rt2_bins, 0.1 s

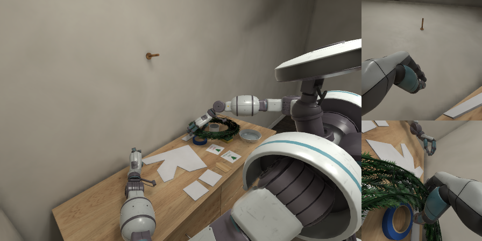R 808 -298 104, 48 2 -88, 21 97 13, 81, tips 23 10 153, 30 111 155, 5 111 154. L 867 163 135, 78 -53 -33, -28 18 -94, 0, tips 20 -49 153, 30 -64 154, 6 -63 154. Camera -5 591 805, 66 -60 -44, -70 -71 -7

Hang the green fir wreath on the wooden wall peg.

0 128 128 128 128 128 128 112 128 128 128 128 128 128 128 128 128 128 128 128 128 128 128 255 128 128 128 128 128 128 128 128 128
